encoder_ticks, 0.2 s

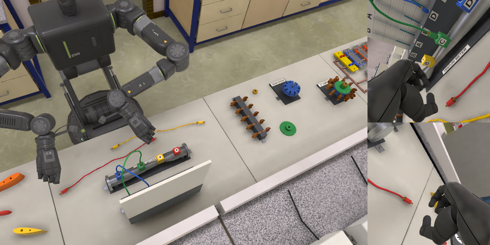R joints 101 60 -105 119 -144 78 -115, 524 -317 84, 8 -38 -92, 100 -3 9, 10, tips 17 29 106, 18 65 108, 6 43 74, -10 40 66, -21 39 60. L joints 96 20 -101 106 37 -100 80, 536 87 80, 13 42 -90, -99 1 -14, 9, tips 18 -29 106, 18 -64 108, 6 -43 74, -10 -40 66, -21 -39 60. Torso joints 186. Base. Camera 1047 -113 1120, -41 31 -86, 50 86 7
3202,2731,849,3402,412,2939,738,10,17,29,106,18,65,108,6,43,74,-10,40,66,-21,39,60,3141,2275,902,3255,2471,911,2958,9,18,-29,106,18,-64,108,6,-43,74,-10,-40,66,-21,-39,60,186,0,0,2048

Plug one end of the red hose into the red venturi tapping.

3193,2718,806,3426,346,2997,698,10,17,29,106,18,64,108,6,44,74,-9,40,66,-21,39,60,3146,2241,867,3243,2479,889,2892,9,18,-29,106,18,-64,108,6,-44,74,-10,-40,66,-21,-39,60,186,0,0,2048
